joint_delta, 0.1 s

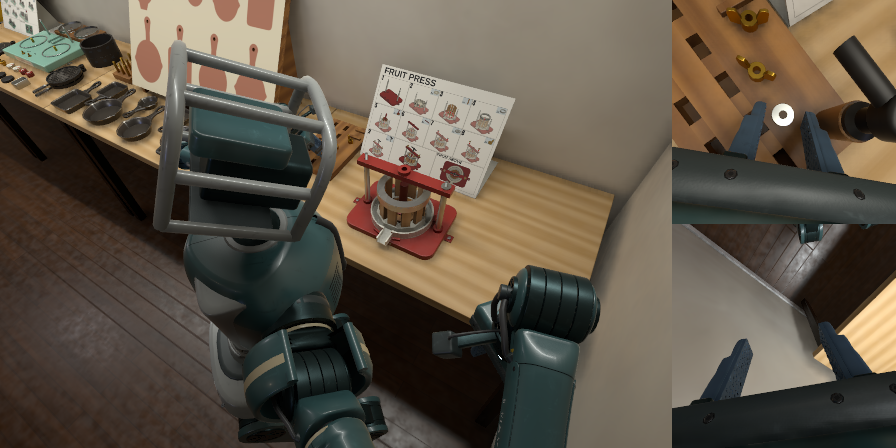R joints 156 70 -116 122 -52 109 -127, 288 -299 357, 1 1 -100, 0 100 1, 69. L joints 112 129 -118 100 -83 54 -43, 262 603 51, 56 -9 -82, -16 -99 -1, 37. Torso joints 368. Base. Camera 78 -414 896, 12 63 -77, 96 -28 -8

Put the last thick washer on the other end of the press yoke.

L508486474490497480502500 B500500500
